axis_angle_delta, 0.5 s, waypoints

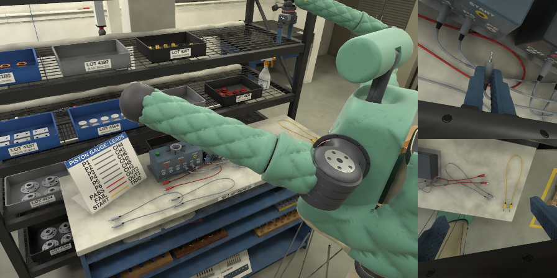R 599 -588 553, 0 0 -100, 0 -100 0, 110. L 646 -40 87, 33 -4 -94, -13 -99 0, 10. Camera -21 901 957, 49 -68 -55, -80 -60 3

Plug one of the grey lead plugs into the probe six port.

right position: 0.1 0.0 0.0; rotation: 0.42 0.86 -0.28 0.1
left position: 3.0 1.1 -4.1; rotation: -0.01 0.01 -1.00 14.2; gripper: 0.0
